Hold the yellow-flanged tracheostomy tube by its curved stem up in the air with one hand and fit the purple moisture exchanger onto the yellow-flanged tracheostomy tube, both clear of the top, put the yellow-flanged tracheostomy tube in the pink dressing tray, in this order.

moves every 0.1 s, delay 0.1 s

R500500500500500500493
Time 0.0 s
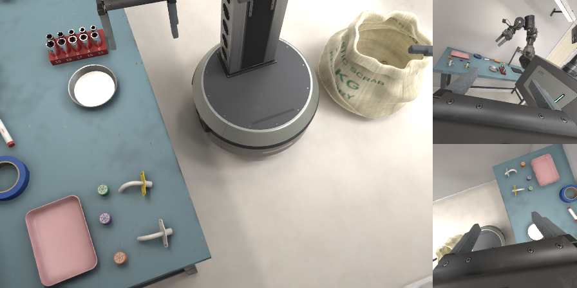C569 R472680372507590457403496476110e420626445 L600674381401507508506478597110e686710423

R497506494500502500500
R493516486501504500483
R488528475501507499500
R484537467501509499490
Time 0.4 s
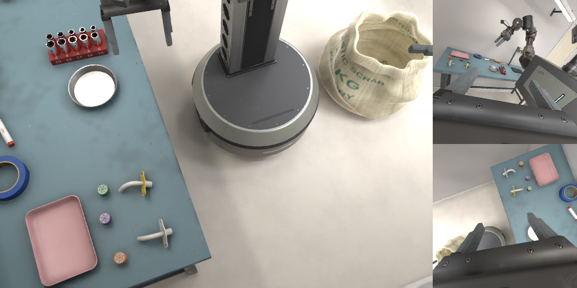C569 R470686368506590457402497480093e419627439 L600674382401507508506478597110e686710423

R482541464501510499500
R482543463501510500489
R482542464501511500500
R482542463501511500490
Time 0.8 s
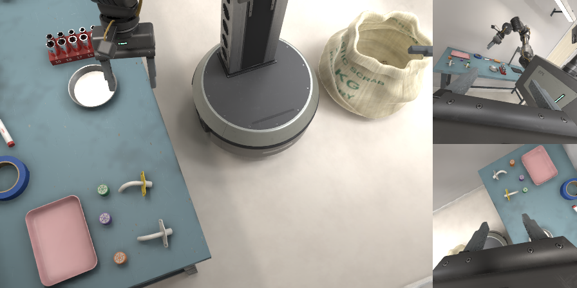C569 R463702354501591459400498494072e416634422 L600674381401507508506478597110e686710423

R482542463501511499500
R482542463500510499490
R482542463500511500500
R482541463501511500492
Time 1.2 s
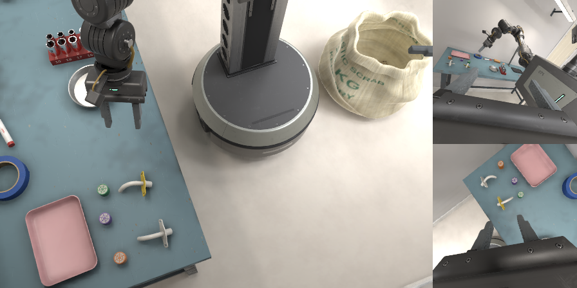C569 R455719339496592461400499508052e416642408 L599674381401507508506478597110e686710423

R482541463501511500500
R482542462500510499500
R482542463500510499500
R482542463500510499500
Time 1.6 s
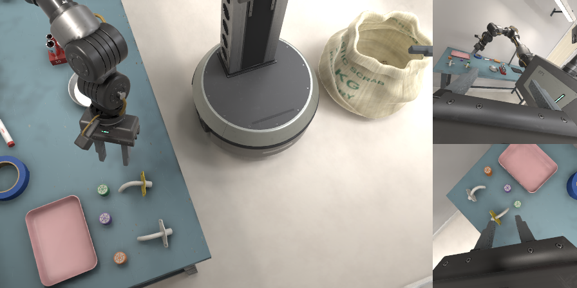C569 R448735325492593464402500522044e419650395 L600674381401507508506478597110e686710423

R482541463501511500500
R483540463501511500500
R486535467500509499500
R488529473500507499500
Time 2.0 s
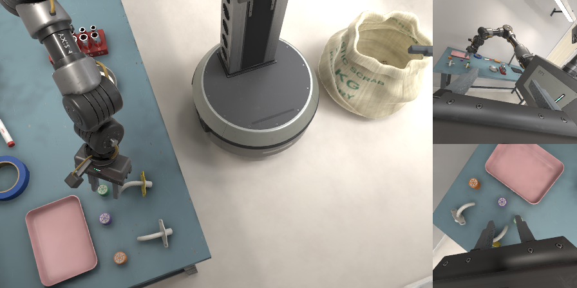C569 R442751311487594467407499535044e427654381 L600674381401507508506478597110e686710423

R492519483
R497508491499502500500
hold
hold
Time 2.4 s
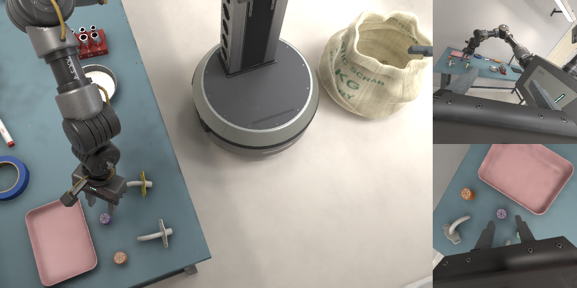C569 R439756306486594468408500539044e430656376 L600674381401507508506478597110e686710423

hold
R501507495
R501514491
R501517490
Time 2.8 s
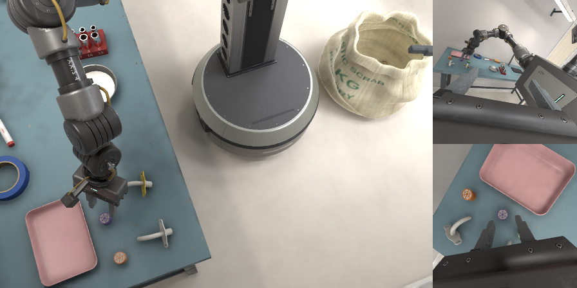C569 R440758305486594467408500539044e431657374 L600674381401507508506478597110e686710423

R500516491
R499515493
R498514495
R499509497
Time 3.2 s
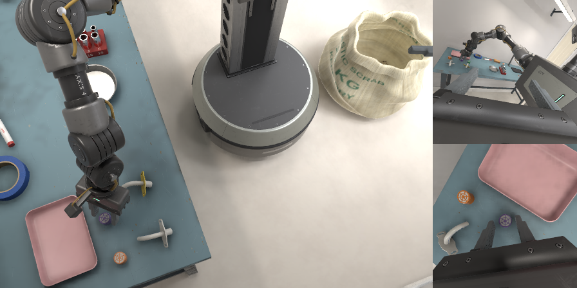C569 R439765302486594468408500539044e434660371 L600674381401507508506478597110e686710423

hold
hold
R500499501500500500497
hold
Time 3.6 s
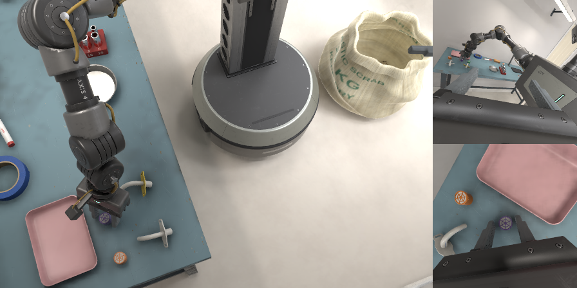C569 R439766302486594467408500539041e434661370 L600674381401507508506478597110e686710423

R500500500500500500497
hold
R500500500500500500497
hold
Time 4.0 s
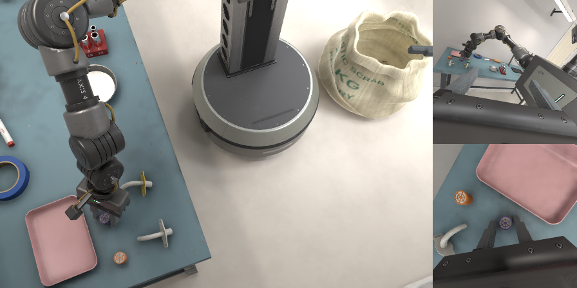C569 R439766302486594467408500539035e434661370 L600674381401507508506478597110e686710423

R500500500500500500497
hold
R500500500500500500497
hold
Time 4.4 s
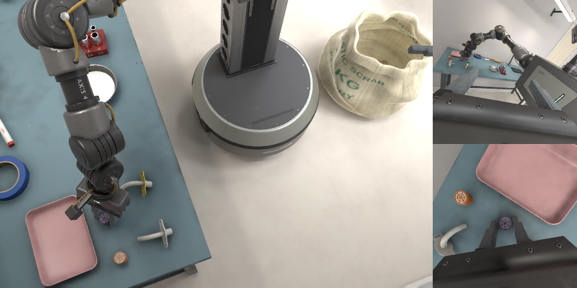C569 R439766301486594468408500539029e435661370 L600674381401507508506478597110e686710423

R500499501500500500497
hold
R500500500500500500497
hold
hold
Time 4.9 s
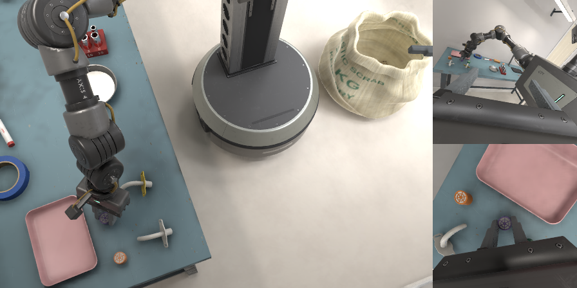C569 R439766302486594468408500539027e434661370 L600674381401507508506478597110e686710423

R500499500
hold
hold
hold
R501484500 L488508494499498500492
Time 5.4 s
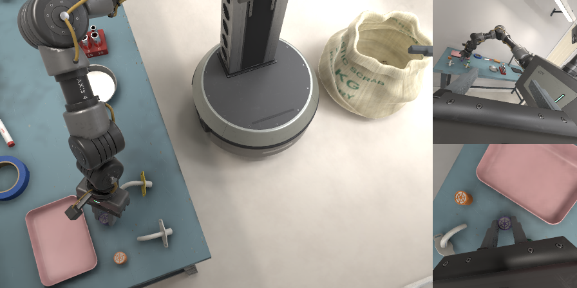C569 R439766302486594468408500539027e434661370 L600674381401507508506478597110e686710423

R503468502500499500500 L476516487498495499481
R516457507500495499500 L463524480498493499500
R530459513501491498500 L458528477497491498482
R544467518501487498500 L455531475497490498500
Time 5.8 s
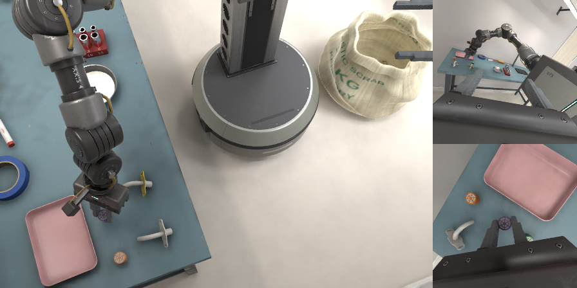C569 R443754303488593467406501535027e432653375 L590680376400508502500480598084e679715419

R553474522501484498500 L454532473497490498488
R557479524501482498500 L454532473497490499500
R557480524502482497500 L454531473497490499489
R558481524502482497500e507486501 L454532474497490498500
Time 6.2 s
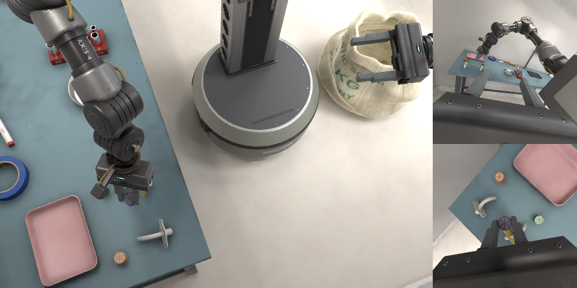C569 R463743311498594466401503515027e433645378 L572693366401510489487485598060e668723414

R558481524502482497500 L454532474497490498489
R558481525501482497500 L454532473497489498500
R557480525501482497500 L454531473497489499500e459523493
R558480525501482497500 L454531474497489499500e457522495
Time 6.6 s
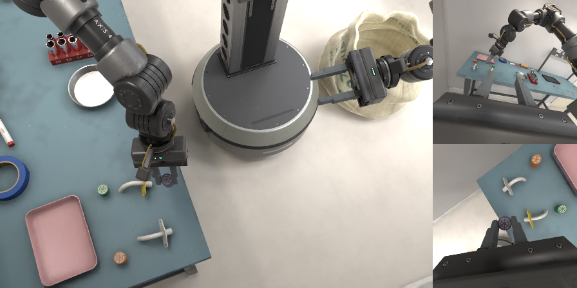C569 R485736321509594468401506491027e438639378 L554705355404512475474489596045e654731410

R558480525502482497500 L454531474497490498500e457521497
R557481525502482497500 L456531474497490498500
R555482524501483497500 L457530475497490498500
R548484521501485497500 L463526479497491499500
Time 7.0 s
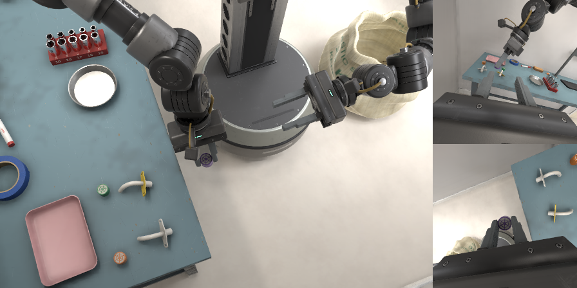C569 R507728330519594473406510468027e448631376 L536717345408512463462493592045e637738409

R537487517501488498500 L472520484498493499500
R522492510 L484513490499496499500
R509497504501497499500
hold
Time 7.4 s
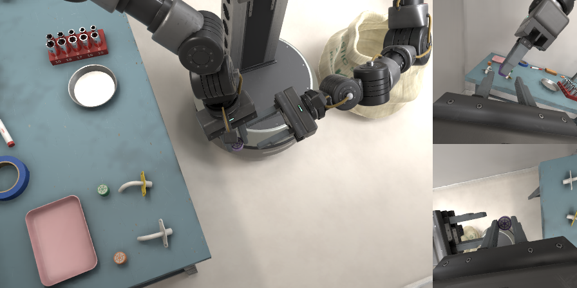C569 R519724336524594476411512456027e453628375 L526723340411512456455496589045e630740409

hold
hold
L491501496
L482502491
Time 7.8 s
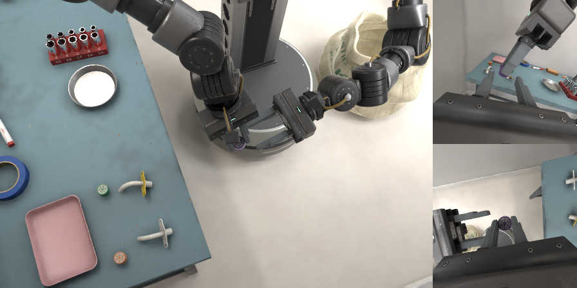C569 R519724336525594477411513456027e452628375 L526724339411512456455496589045e629740409

L476502488
L479502489
L487502494
L495501498
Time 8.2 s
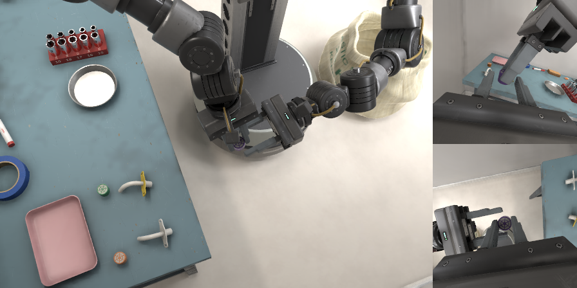C569 R519724335525594477411513456027e452628375 L517725335411513456455496589045e622737406

hold
L500500500500499500497
L500500500
hold
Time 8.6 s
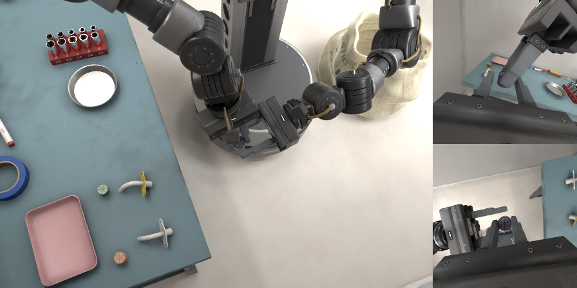C569 R520724336525594477411513456027e452628375 L517725335411513455455496589045e621737406

L500499501500500500497
hold
L501500500500501500497
L500500500
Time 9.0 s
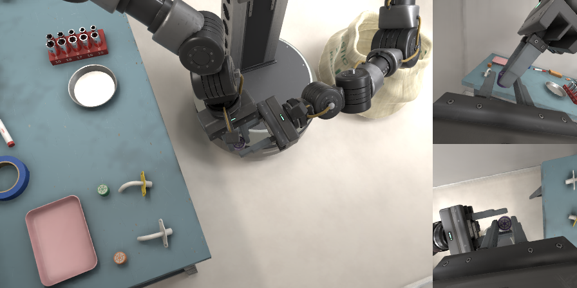C569 R519724336525594477411513456027e452628375 L517725335411513455455496589036e622737406

L500500500500500500497
hold
L500500500500500500497
hold
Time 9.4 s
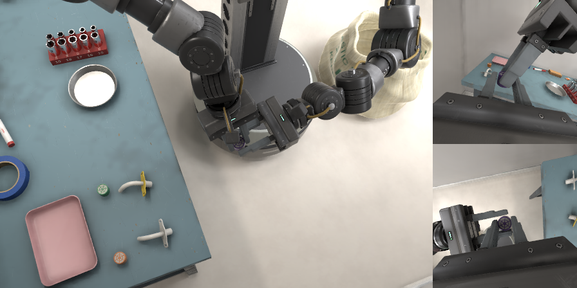C569 R519724336525594477411513456027e452628375 L517725335411513456455496589030e622737406

L500499500500500500497
hold
L500499501500500500497
hold
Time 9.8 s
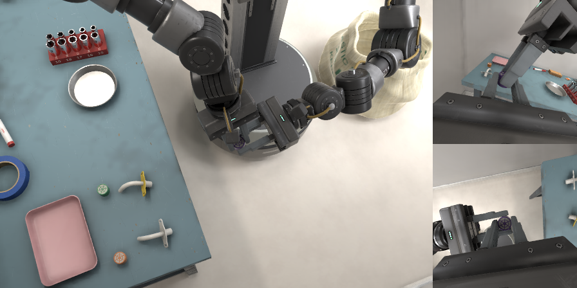C569 R519724336525594477411513455027e452628375 L517725335411513456455496589027e621737406

L500500501500500500497
hold
L500500500500500500497
hold
hold
R500500500499500500515
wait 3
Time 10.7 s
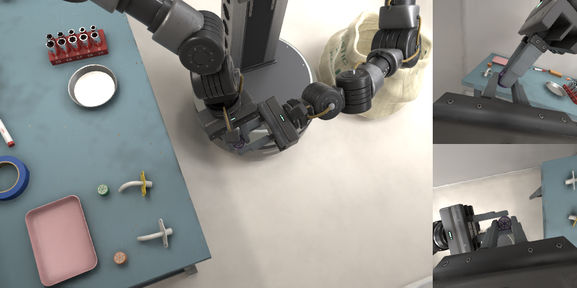C569 R519724336525594476411513455037e452628375 L517725335411513456455496589027e621737406

hold
hold
R498492502
R493479505500499501500
R485475503500495503500
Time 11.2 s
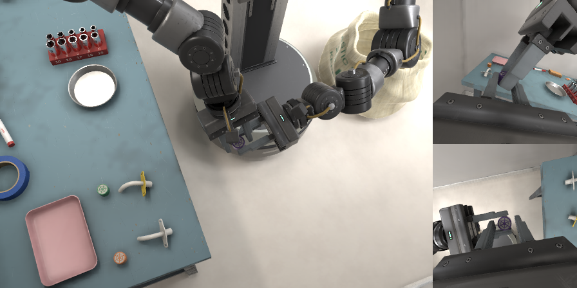C569 R518721336525594476411512455042e451627377 L517725335411513456455496589027e621737406

R478484497499488506500
R473498491498484509500 L502498499502499502500
R471507488498482510500 L504497496506498506500
R471512490498481510500 L506494493510497509500
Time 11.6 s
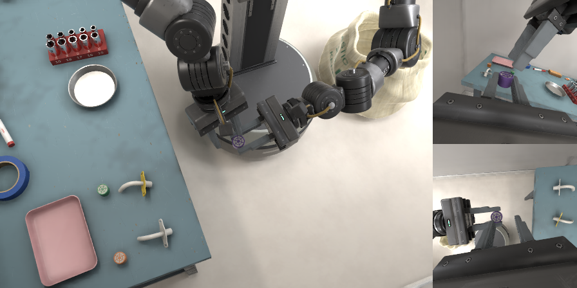C569 R510717334520595478419504441042e447626381 L517724335411512455454494589027e621738407

R470517493497481510500 L508491492513497512500
R468521496497481510497 L509488491515496513500
R467524496497482510500 L509490491515496514500e491509506
R467525496498482510496 L509490490515496514500
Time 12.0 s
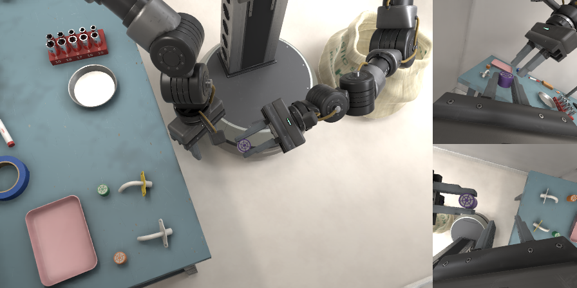C569 R498724332513597479437492423042e444629380 L520721331412506453453471583027e619740408

R468525496498482510500 L510491489515495514500
R468525496497481510500e489515497 L510489490516495514500
R468524496497481510500e488516497 L510489491516495514500
R467524496497481510500 L509489490515496514500
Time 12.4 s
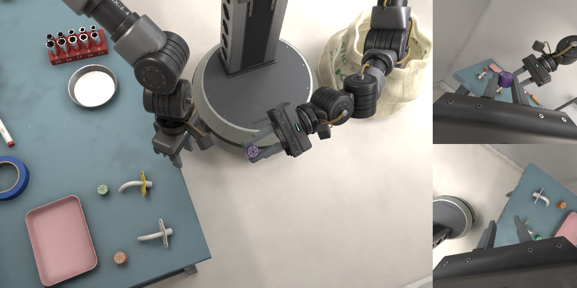C569 R485734330506598479460482410038e440634379 L524717327415500448456446572027e616742410

R467525496498481510500 L510490489515496515500e497503502
R468525496498482510497 L510491490515496514500e500501501
R468524496497482510497 L511490490515495514500e500501501
R469523496497482510497 L510490490515495514500e501499500
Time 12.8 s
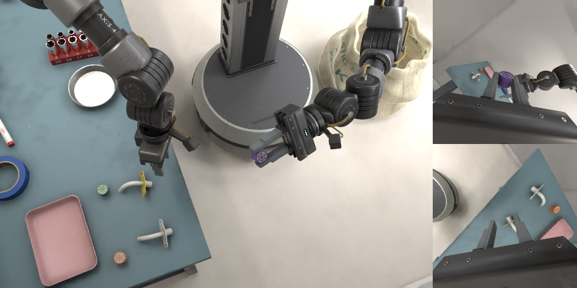C569 R473744328498597476486476404035e436640379 L528713323418496443465425556027e615743411

R468524496497482510500 L509490490515495514500
R471522496498483509500 L510490490515496514500e500499499
R476518496498486507500 L510490490515496515500e502498498
R485511497499491505500 L511491490516495514500
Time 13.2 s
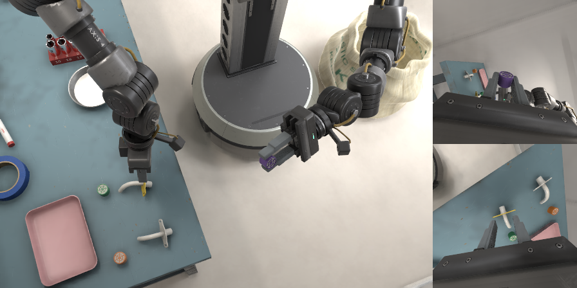C569 R461753327492596472512473405035e432646379 L532709319423493437478410537027e616743411

R493504499499496503500 L510491490515495514500e501498498
L510492491514496512500e501497497
L508493492511497510500e500497497
L505495495508498507500
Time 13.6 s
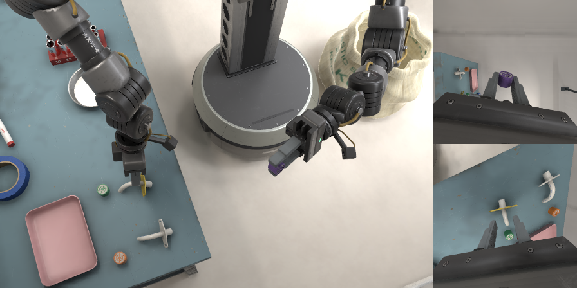C569 R458755326491595470519472406035e432647379 L535706315428493431493402517027e616742410

hold
L501499500
hold
hold
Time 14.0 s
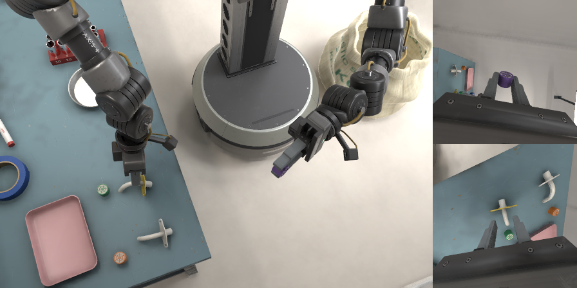C569 R458755326491595470519472406035e432647379 L536705315429493430498401512027e615742410

R499508497 L500500500500500500490
R497516495 L500500500500500500490
R497521494 L500500500500500500490
R498519494
R499516495
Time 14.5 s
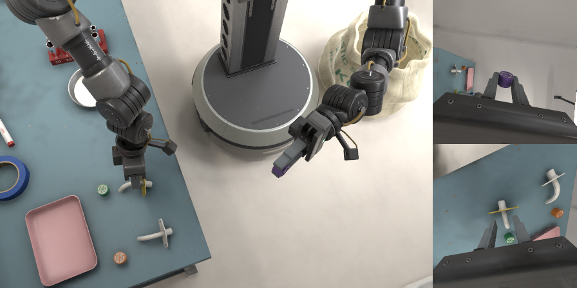C569 R457761324491595471519473406035e433651376 L536705314429493430498401512027e615742410

R498514496
R499509497
hold
hold
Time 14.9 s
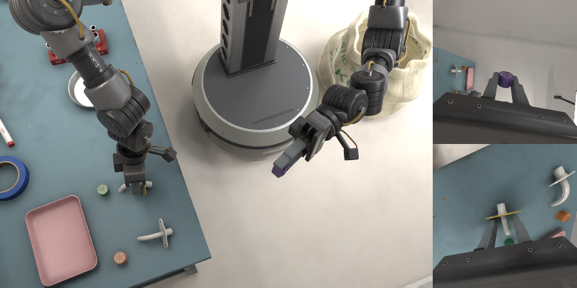C569 R456766323491595471519473406035e434654374 L536705315429493430498401512027e615742410

R501499501500500500465
hold
hold
hold
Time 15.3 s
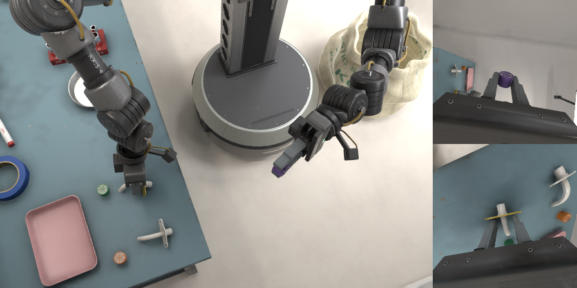C569 R456765323491595471519473406021e434654374 L536705315429493430498401512027e615742410

hold
R500500500
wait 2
R500484500
R503468500500501499500
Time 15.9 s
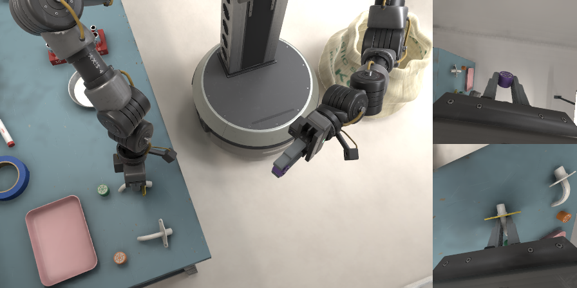C569 R456765323490595471519473406010e433653374 L536705315429493430498401512027e615742410

R514457502501505495500
R526457505503510492500
R536462506504513489500
R541469506504515488500
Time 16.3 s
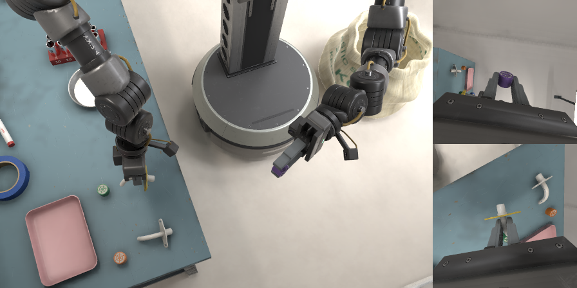C569 R463749324495596473508473404010e434643379 L536705315429493430498401512027e615742410

R544473506504516486500
R544474506504516486500
R544473506504516486500
R544473506504516486500
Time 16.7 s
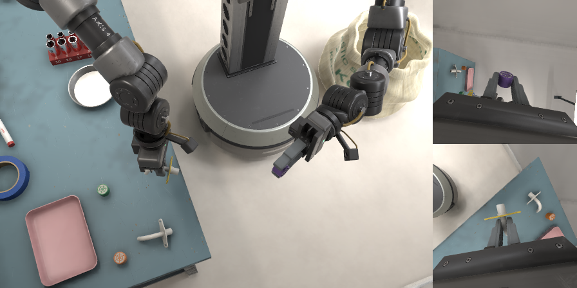C569 R480739326508597477483479404010e437638379 L536705315429493430498401512027e615742410

R544473506504516486500
R544473505504516486500
R543472505504516487500
R543472505504516487500
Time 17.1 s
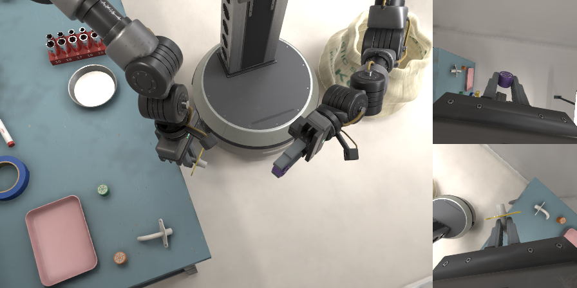C569 R497728328521596479459489409010e440634380 L536705315429493430498401512027e615742410

R544472506504516486500
R544472505504516486500
R544473504504516486500
R543474501503515487500e509496496
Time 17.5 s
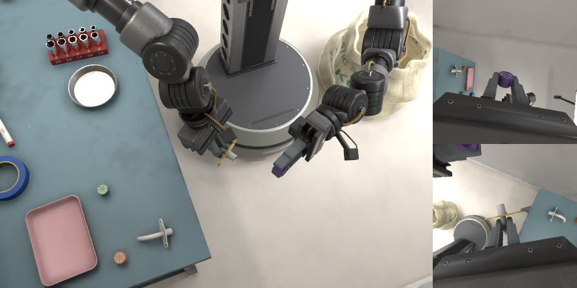C569 R514717330533592479440503420010e444630380 L536705315429493430498401512027e615742410

R539480494502511490500
R531487488501506494500
R518494489
hold
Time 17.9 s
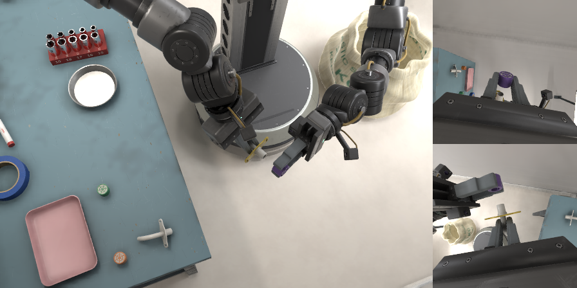C569 R528710327540588476431512429010e450629376 L536705315429493430498401512027e615742410

hold
hold
R500500500
L498500502
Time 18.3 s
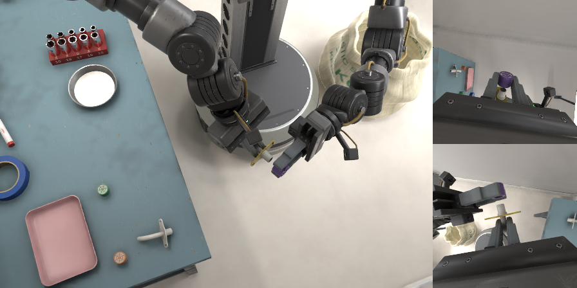C569 R528710327541588476431513429010e449629376 L536705315429493430498401512027e615742410

L494500507e504500500
L490500511e505501501
L490500511e502502502
L490501510e497504504
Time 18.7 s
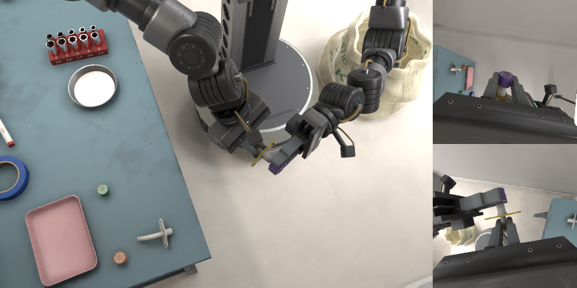C569 R528710327541588476431513429010e450629376 L534705317429493430498401512027e616742410

L489501511
L487501513
L486501514
L486500514
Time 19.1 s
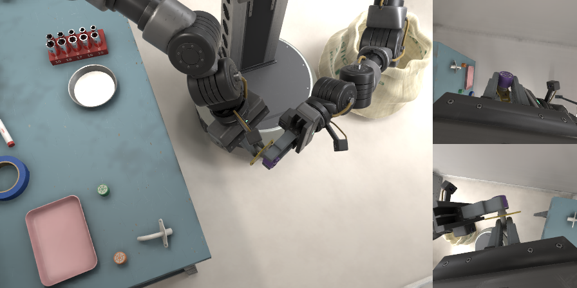C569 R527711328540589477431513429010e449629376 L531706320431493428498401511027e614744412

L488499512
hold
hold
L495498505
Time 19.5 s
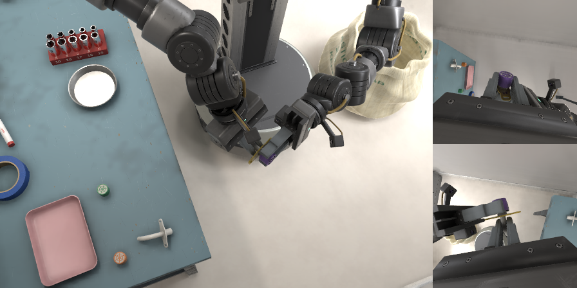C569 R527711328540589478431513429010e449629377 L530706321431493428498401511027e614745412

L499497501
L503497497
L506498495
L505499496
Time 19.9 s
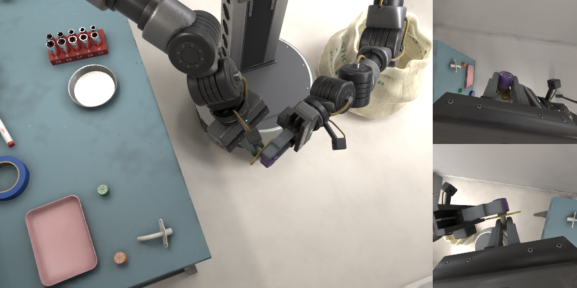C569 R528710327540588476431513429010e450629376 L531706320429493430498401512027e615743411

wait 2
L502499499
R499500501
L502500499500500501517
L500500501
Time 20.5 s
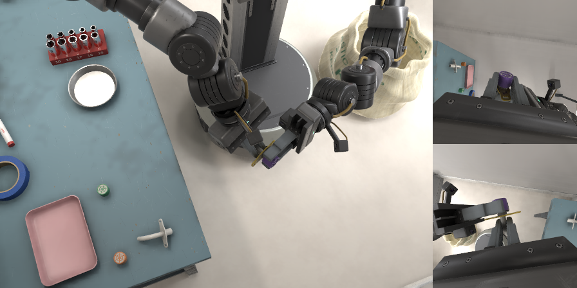C569 R529710326541588476431513429010e450629376 L532705319429493430498401512027e616742410

L505501506
L515501515
R492502498500499502500 L528502523500499500523
R479506494499499504500 L538502529
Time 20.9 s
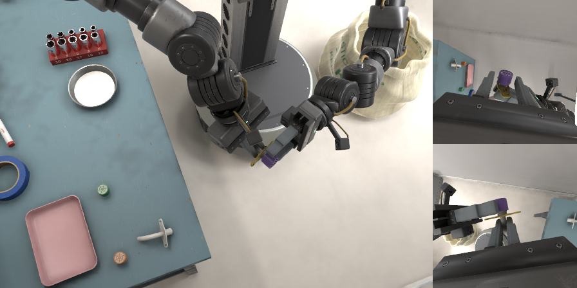C569 R528710327541588476431513429010e449629376 L535706323429493430498401512051e620746414

R464510489498498507500 L539503529500500500512
R451514485497497509500 L533502524
R445516483496496510500 L521501516
R442517482496497511500 L510501507
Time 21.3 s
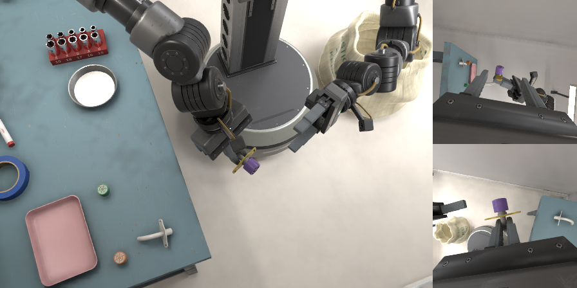C569 R513714322533591475433504426010e444631379 L549707333429493429498401512070e632751420

R442516482496497511500
R442516482496497511500e485511505 L500500500
R442516482496496511500
R442516482496496511500
